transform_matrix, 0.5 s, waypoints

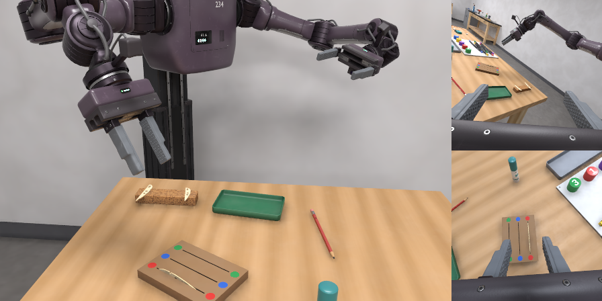R 596 -567 212, 57 8 -82, 14 -99 0, 45. L 530 88 272, -15 -99 -7, -95 12 29, 110. Camera 1073 -886 442, -66 66 -36, 71 70 0
right matrix: 0.811 0.135 0.570 0.596 0.112 -0.991 0.077 -0.567 0.575 0.001 -0.818 0.212; gripper: 0.045
left matrix: 0.281 -0.949 -0.146 0.530 -0.112 0.119 -0.987 0.088 0.953 0.293 -0.073 0.272; gripper: 0.110

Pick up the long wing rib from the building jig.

right matrix: 0.811 0.135 0.569 0.597 0.111 -0.991 0.077 -0.567 0.575 0.001 -0.818 0.114
left matrix: 0.280 -0.949 -0.146 0.530 -0.110 0.119 -0.987 0.087 0.954 0.292 -0.071 0.176
